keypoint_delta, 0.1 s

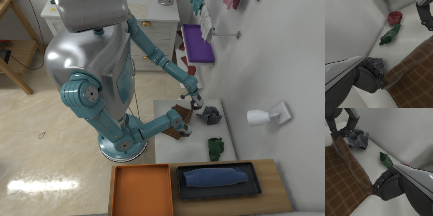R 196 985 402, -13 99 3, 97 14 -21, 0, tips 16 41 123, 22 54 125, 4 52 124. L 292 986 595, -12 99 6, -89 -13 44, 0, tips 14 -42 122, 20 -55 125, 5 -54 124. Base. Camera 1079, 7 86 51, 100 -8 0

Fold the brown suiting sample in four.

R494510507471491506470496506t502512495i499490496m500498499 L493509504469492514476499511t503489496i500510496m500503499 B500500500
